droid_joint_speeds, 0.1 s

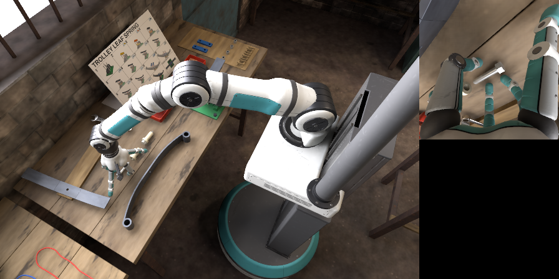R joints -27 68 66 -1 46 31, 648 300 866, 0 -2 -100, 100 -5 0, 49, tips 0 -33 147, 109 -36 132, 19 27 147, -19 26 147, -112 -37 130. Torso joints 809. Base. Camera 84 594 1923, 25 -47 -85, -89 -46 0

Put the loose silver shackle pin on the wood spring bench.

[0.00, -0.20, 0.11, 0.00, 0.09, 0.00, 0.68, 0.000, 0.000, 0.000, 0.000, 0.000, 0.000, 0.000, 0.000, 0.000, 0.000, 0.000, 0.000, 0.000, 0.000, 0.000, 0.000, 0.000, 0.000, 0.00]
